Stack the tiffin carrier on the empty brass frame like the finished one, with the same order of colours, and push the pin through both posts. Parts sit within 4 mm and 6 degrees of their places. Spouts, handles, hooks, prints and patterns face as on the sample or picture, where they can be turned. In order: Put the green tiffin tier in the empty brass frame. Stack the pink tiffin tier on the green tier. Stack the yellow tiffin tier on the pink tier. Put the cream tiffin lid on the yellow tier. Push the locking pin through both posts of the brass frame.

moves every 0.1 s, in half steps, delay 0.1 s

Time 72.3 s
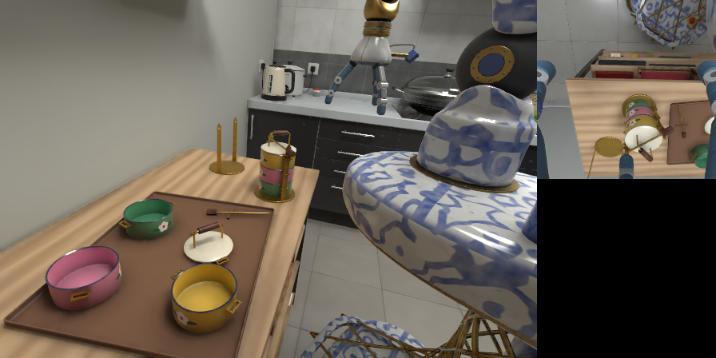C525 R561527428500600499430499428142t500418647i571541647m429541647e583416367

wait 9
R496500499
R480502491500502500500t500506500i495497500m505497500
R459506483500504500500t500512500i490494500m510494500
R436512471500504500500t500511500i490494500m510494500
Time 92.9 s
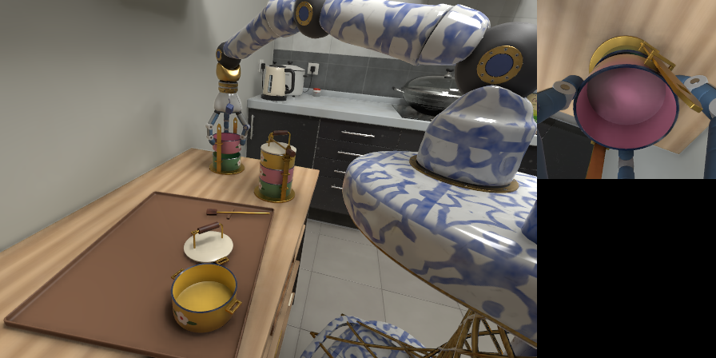C525 R472571471499600500405499532089t500446647i546526647m457525647e524481414

R500518500
hold
R500500500
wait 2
Rt500515499i476487496m523490496
R500498500t500499500i500500501m500500501
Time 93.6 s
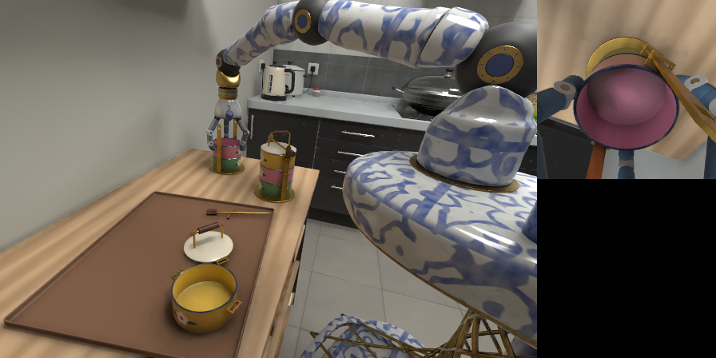C525 R472575471499600500405500532089t500446647i547526647m457525647e524485414

Ri501500500m499500500
R500498500t500499500i501500500m499501500
Rt500499500i501501500m499501500
R500494500t500498500i501501500m499501500
R500476500t500491500i507504500m490506500
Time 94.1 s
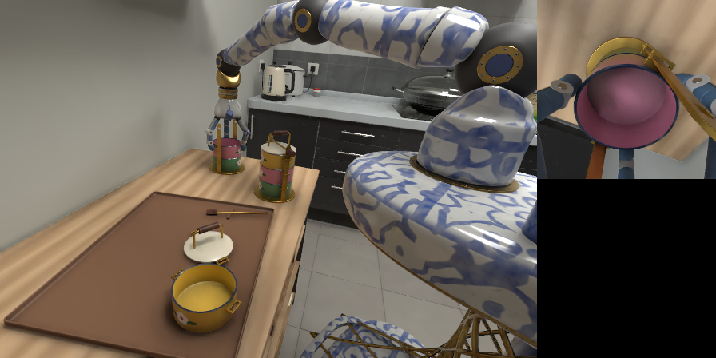C525 R472574471499600500405499532094t500443647i549528647m454526647e524484414

R501460498t500489500i509506500m488507500
R499458491t500493500i507504500
R492460480500498500500i503502499m496503499
R479464455500496500500
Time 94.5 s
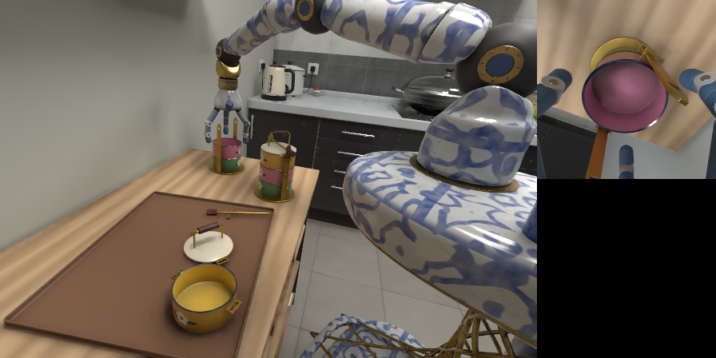C525 R471567470499600500405499532116t500433647i557533647m443533647e524479413

R469468429500494500500
R462470410499494497500e477454440
R463474402499494497500
R473484395500494500500
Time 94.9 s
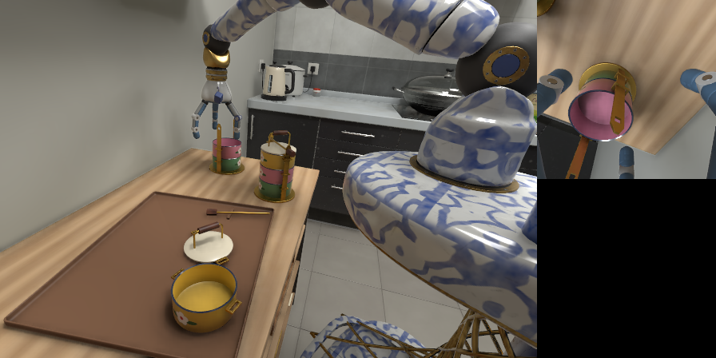C525 R464560453500600500404500528116t500434647i557533646m443533647e521469404

R487492391500492500500
R498500390498492499500
R504506390498494499500
R511510390498494499500
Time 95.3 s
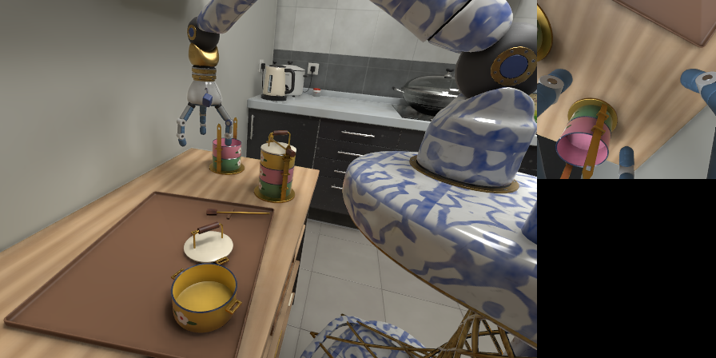C525 R462559433499600500403499524116t500434647i557533646m443533647e520457390

R514512391498492499500
R516514392500492500500
R518514392501494498500
R519514390499494497500
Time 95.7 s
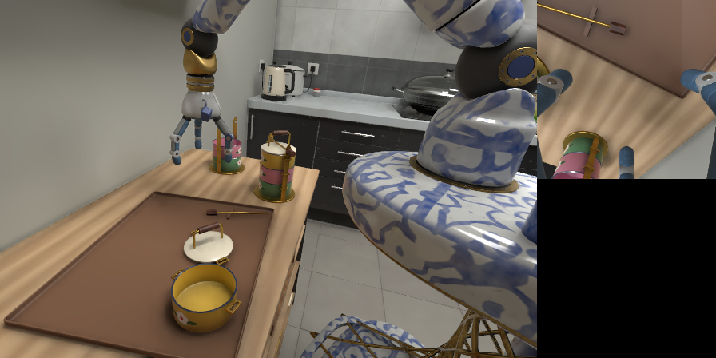C525 R465562406499600500402499518116t500434647i557533646m443533647e522448378

R520516393498492499500
R522518394498492499500
R522518394498494499500
R524518394500494500500
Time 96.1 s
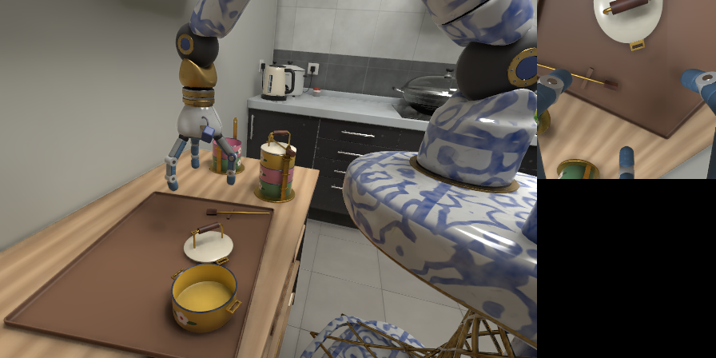C525 R470565382500600500401500513116t500434647i557533646m443533647e523444366

R524518394500492500500
R524518394498492499500e505498441
R526520395498494499500e505500439
R526520393500494500500
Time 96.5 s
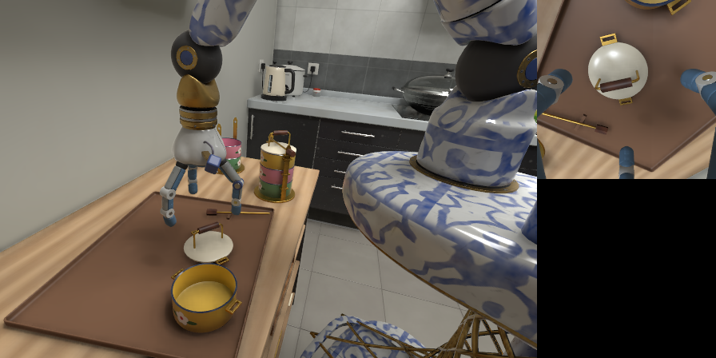C525 R476570359500600500400500508116t500434647i557533646m443533647e525442354

R526520395500492500500
R527520397498492499500
R525520403498494499500
R518516424500496500500
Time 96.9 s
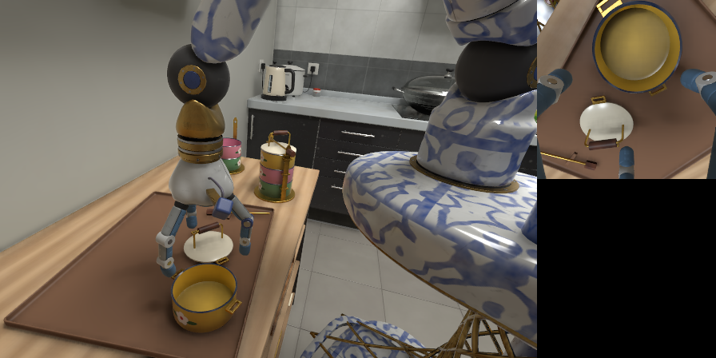C525 R482574337500600500400500503116t500434647i557533646m443533647e526443341

R513510447
R508504475498498499500
hold
hold
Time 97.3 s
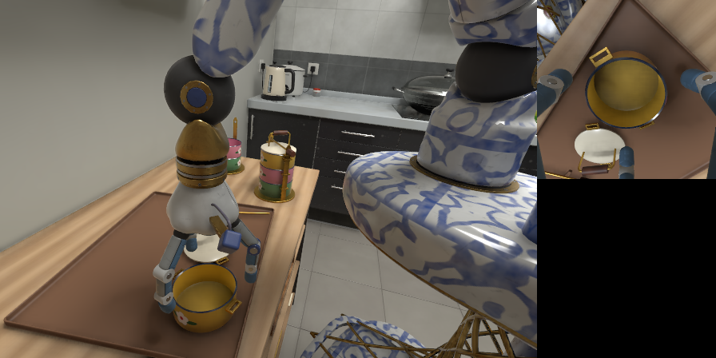C525 R484576327500600500400500501116t500434647i557533646m443533647e527445334

R500498500500500500500
hold
R500502500t500506500i497499500m503498500
R498518499t500511500i492496500m507495500
